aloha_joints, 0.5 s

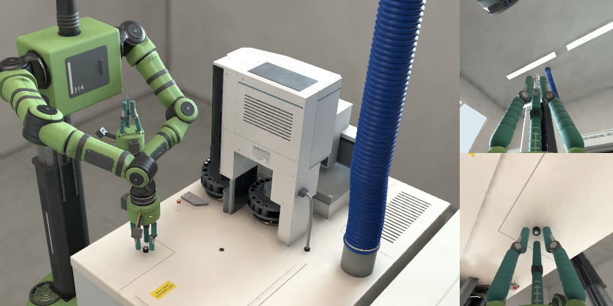R joints 92 25 -111 53 -76 75 46, 610 -220 28, 0 0 -100, -35 -94 0, 27. L joints 46 11 -95 89 46 102 95, 331 -20 262, 0 0 100, 1 -100 0, 13. Torso joints 865. Camera 1555 -1031 1096, -54 65 -53, 76 65 4
[0.800, 0.198, -1.653, 1.554, 0.802, 1.780, 1.658, 0.13, 1.601, 0.434, -1.931, 0.928, -1.331, 1.311, 0.811, 0.27, 0.865]

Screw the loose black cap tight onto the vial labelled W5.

[0.799, 0.198, -1.653, 1.554, 0.802, 1.780, 1.658, 0.00, 1.578, 0.426, -1.933, 0.913, -1.337, 1.293, 0.806, 0.27, 0.865]
